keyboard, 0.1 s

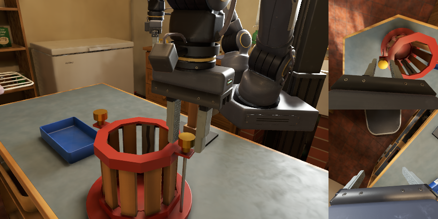R -31 158 991, 0 100 0, -1 0 -100, 110. L 42 191 325, 0 100 0, -83 0 56, 38. Base. Camera 1180, 1 40 92, 100 -3 0

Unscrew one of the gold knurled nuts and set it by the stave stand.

L> q7 x22
